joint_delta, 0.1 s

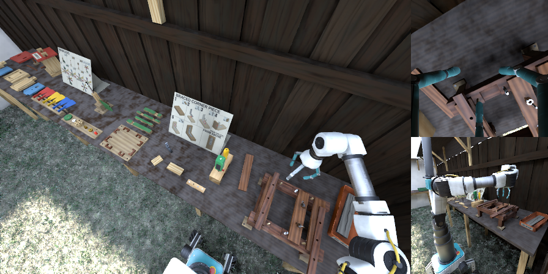R joints 103 36 -80 66 -92 103 -2, 675 -204 179, 0 0 -100, -84 -54 0, 85, tips 0 -49 200, 43 24 200, -43 24 200. Torso joints 245. Base. Camera 160 27 988, 49 29 -82, 50 -87 -1

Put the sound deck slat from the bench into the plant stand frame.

R498435503491506498538501t500500500i500501500m500500500 B500500500
